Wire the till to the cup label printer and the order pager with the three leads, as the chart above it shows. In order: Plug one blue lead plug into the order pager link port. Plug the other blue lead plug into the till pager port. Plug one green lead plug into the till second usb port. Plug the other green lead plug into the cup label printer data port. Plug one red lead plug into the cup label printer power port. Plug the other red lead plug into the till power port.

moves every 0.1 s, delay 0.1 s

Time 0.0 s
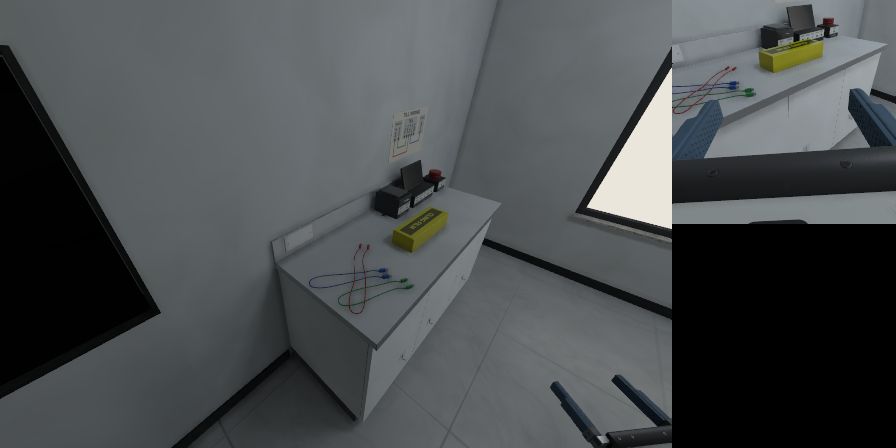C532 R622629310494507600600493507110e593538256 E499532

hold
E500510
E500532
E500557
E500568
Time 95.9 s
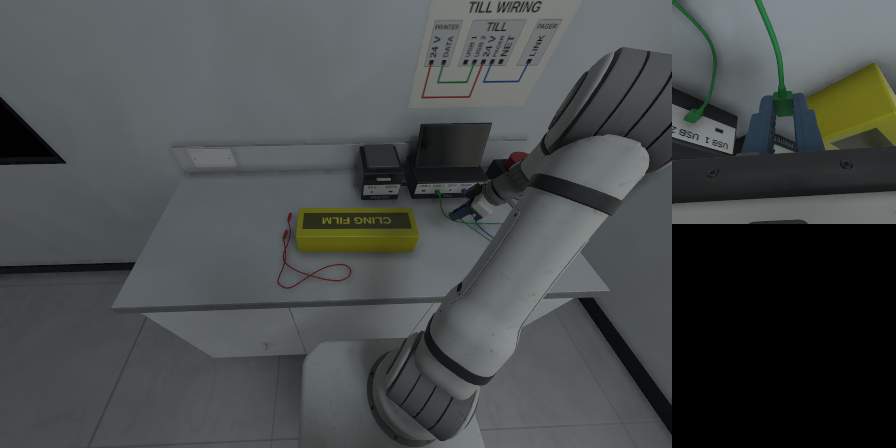C550 R593646380466590527438500422015e572531308 E499550

R477494526501518500500
R475496525501519500500
R474498524501519500500
R473500522500518500500
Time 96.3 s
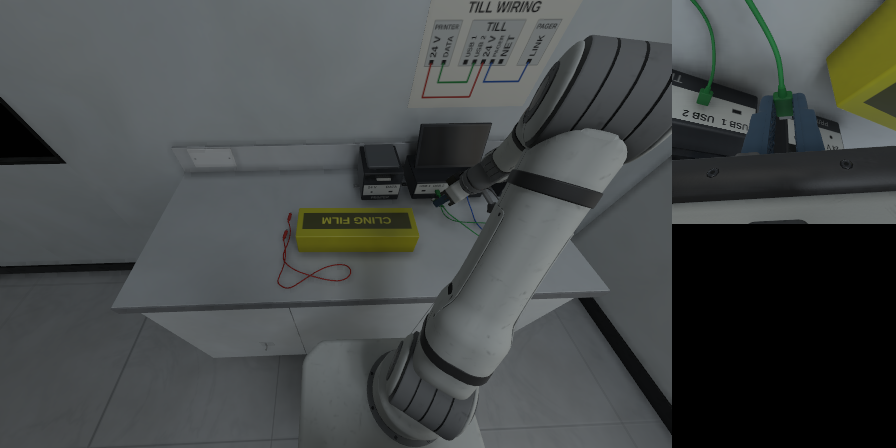C550 R584644389474590535421501439015e564529308 E499550

R470504521500518500500
R468507520500519500500
R467510519499519500500
R466513518499518500500
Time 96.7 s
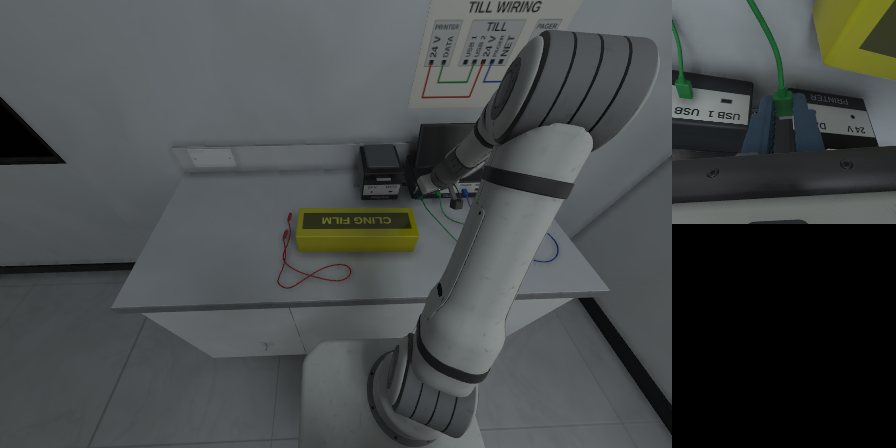C550 R569646400486590542406501467015e557529311 E499550

R465518518499518500500
R466522517499518500500
R476523512500513500500
R488520506500507500500
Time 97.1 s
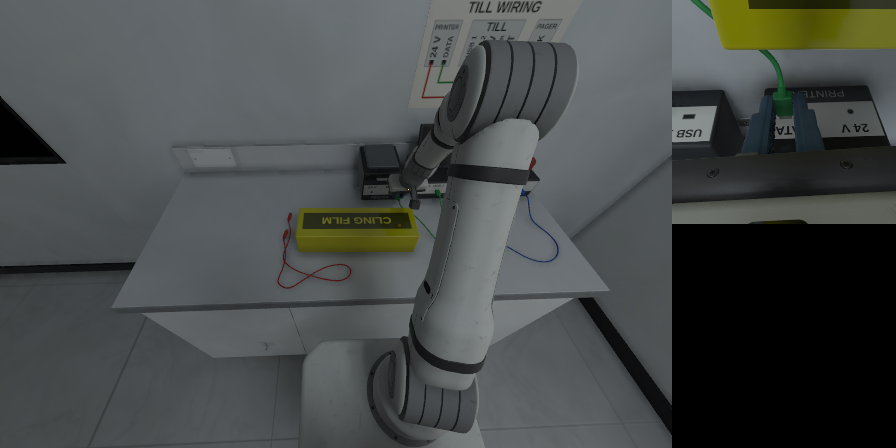C550 R555654407498591542400501492015e548532319 E499550

R496512502
hold
hold
hold
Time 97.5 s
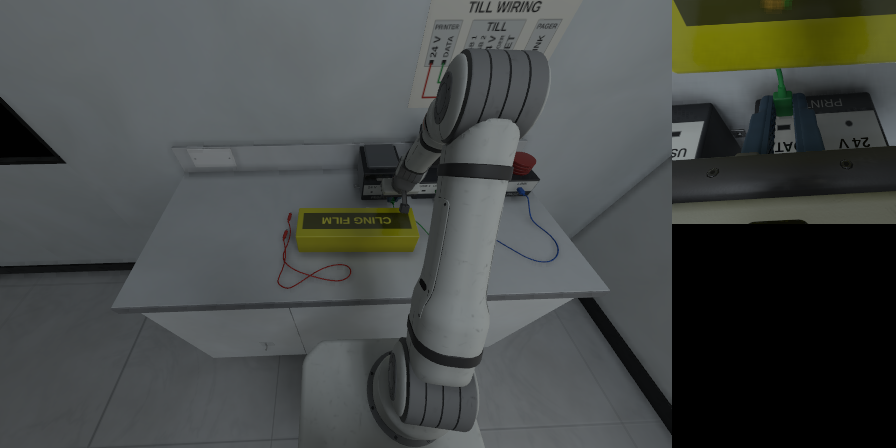C550 R553659408499591542400501496015e546535323 E499550

hold
hold
R501501501501500501500
R501502504503500501500
R502503505
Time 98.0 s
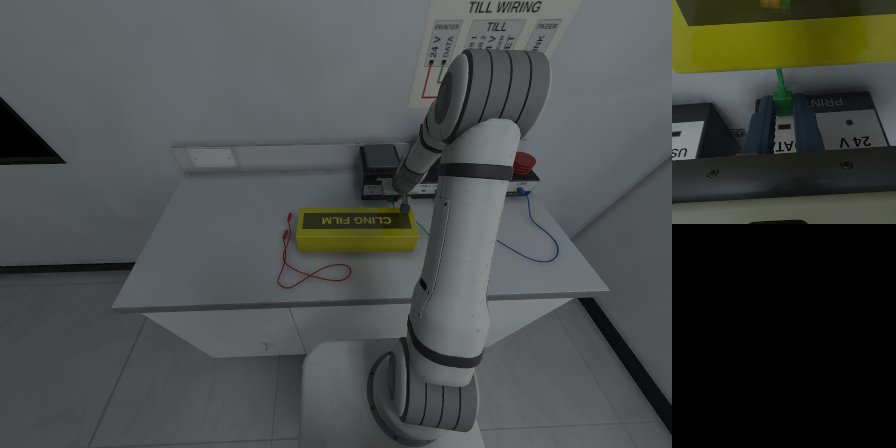C550 R553659409498590543400500496015e546535323 E499550

R502502505502501500500
R501502505502501500500
R500501505
R500500506
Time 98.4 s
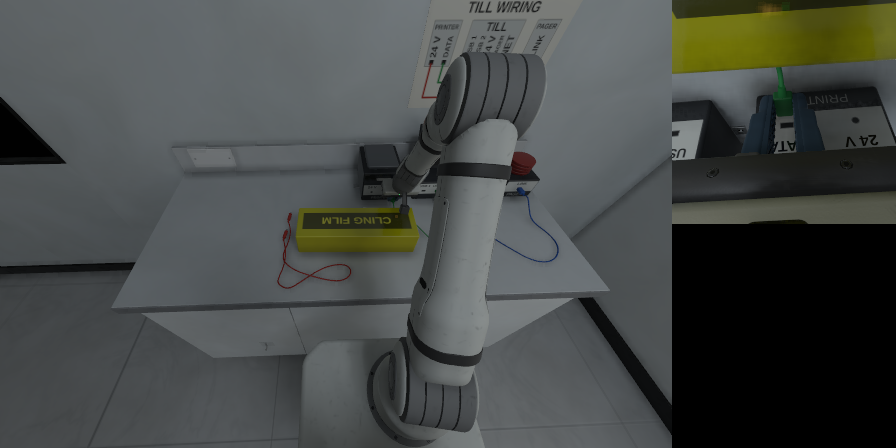C550 R554660411499589546400500497015e547536325 E499550

R500500506
R500500505
R499499505
R499499505
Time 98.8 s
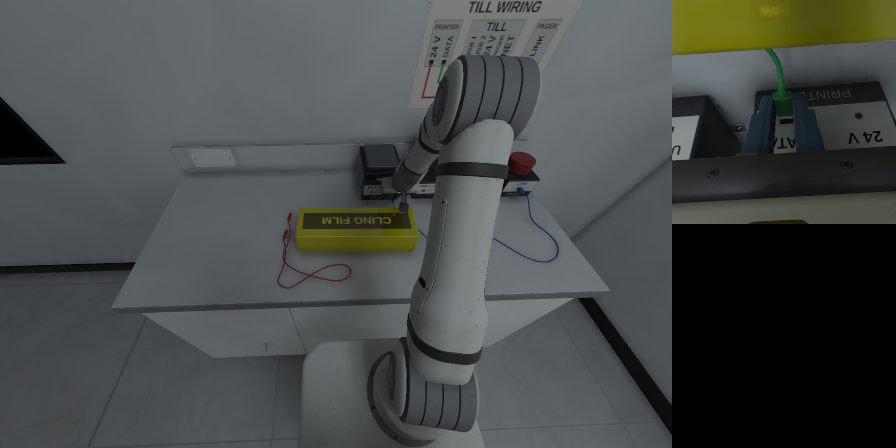C550 R554660413499589546400500497015e547537326 E499550

R500500505
R500500505
R500500506
R500500507
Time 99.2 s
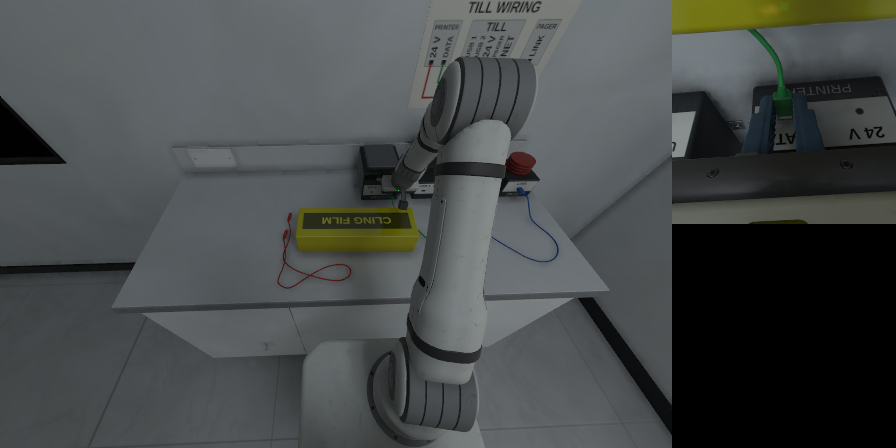C550 R554660416499589545400500497015e547538328 E499550

R500500509
R500500510
R500500511
R500500510
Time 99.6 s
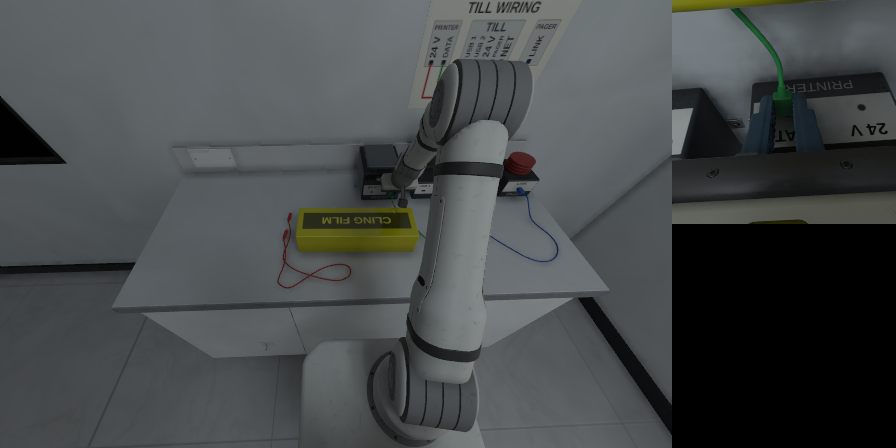C550 R554660417499589545400500497015e547539329 E499550

R500500501501500500500
hold
hold
hold
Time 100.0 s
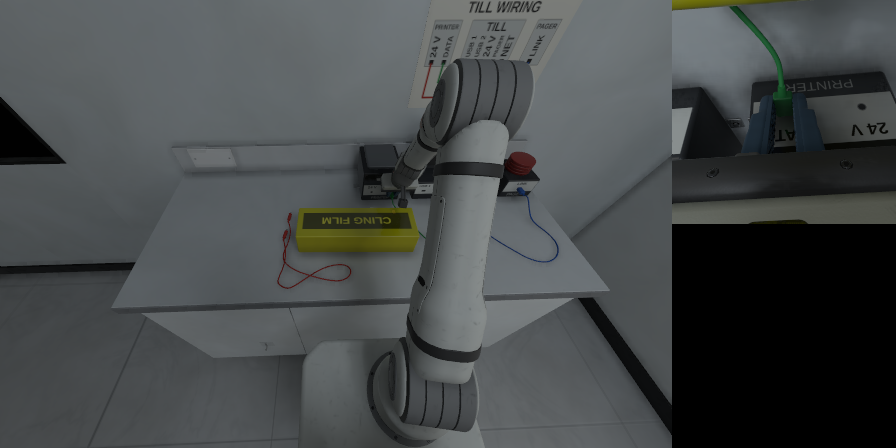C550 R554660417498589545400500497015e547539328 E499550

hold
hold
R500500499501500500500
R500500498
hold
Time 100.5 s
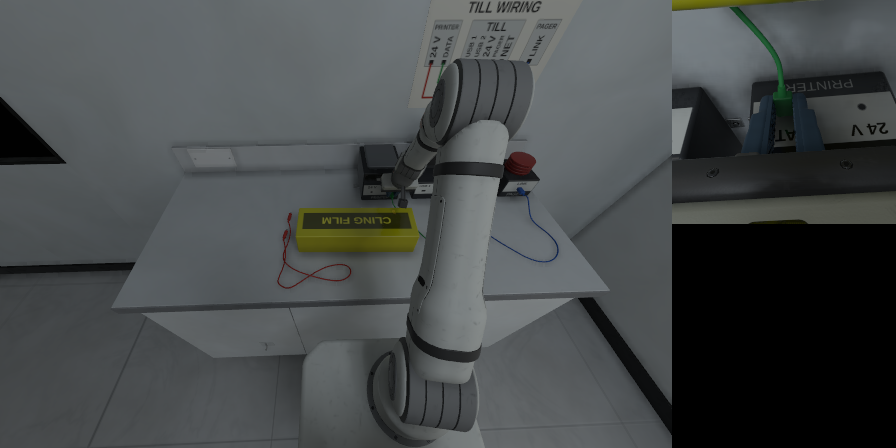C550 R554660417498589546400500497015e547539328 E499550

hold
R500500498500500500510
R500500498500500500509
hold
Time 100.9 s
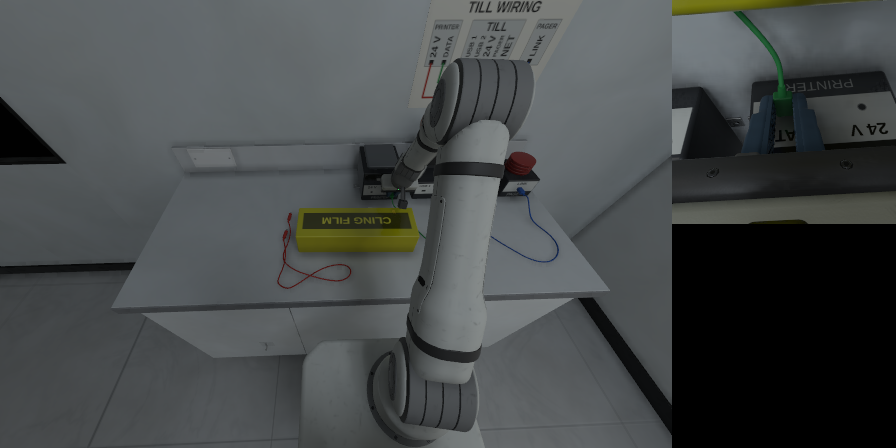C550 R554660417499589546400500497015e547538328 E499550

hold
hold
hold
R500493498
R500481495
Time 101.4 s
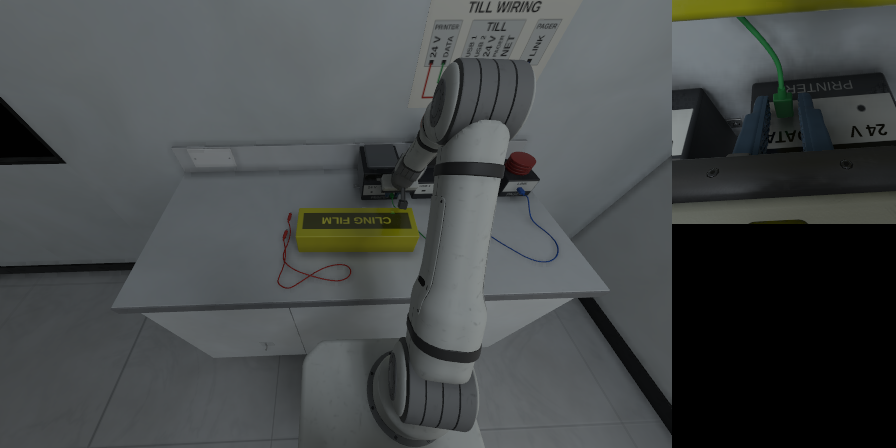C550 R554660416499589546400500497024e547538328 E499550

R499467491500501500500
R497456487499503500500
R490454484499504499500
R478458480499505499500
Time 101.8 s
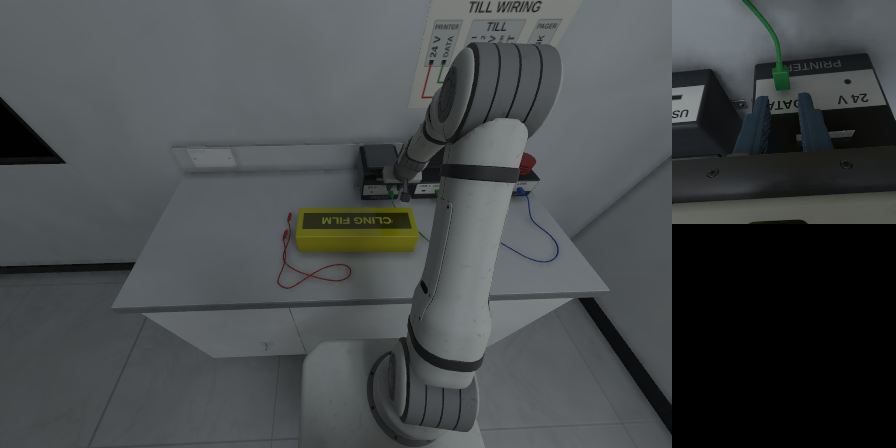C550 R553647413499589546400500499024e545531318 E499550

R466469479499505499500
R458482478499505499500
R453493479499505499500
R450500479499505500500
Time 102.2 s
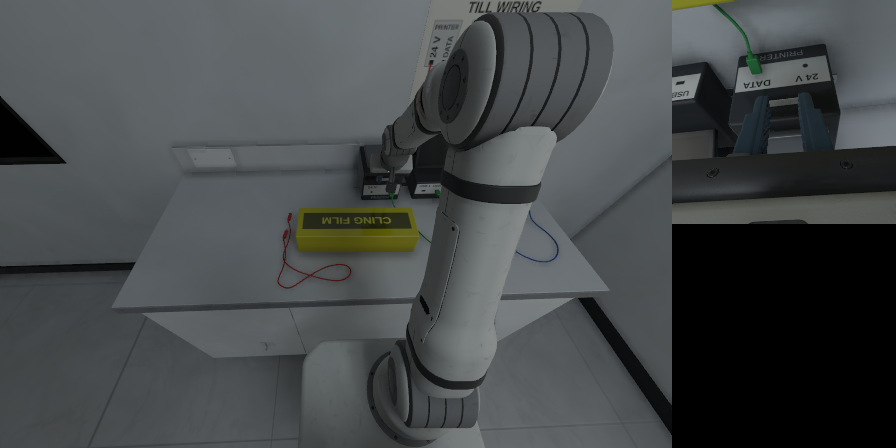C550 R540633404504589545400502506024e539524304 E499550

R450503480500505500500
R450503480500505500500
R450503480499505500500
R450504480499505500500
